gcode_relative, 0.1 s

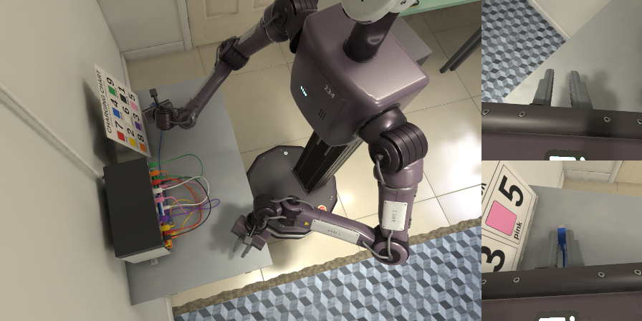R 492 -465 37, 1 -75 -66, -100 -1 0, 10. L 469 218 120, 52 28 -81, 48 -88 0, 21. Base. Camera 566 312 1255, -21 -30 -93, -88 48 4

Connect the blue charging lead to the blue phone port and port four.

T1 G91 G1 X-18.3 Y15.7 Z1.4 A1.7 B0.1 C-2.2 S0.2
T2 G91 G1 X0.0 Y0.0 Z0.0 A0.0 B0.0 C0.0 S23.9
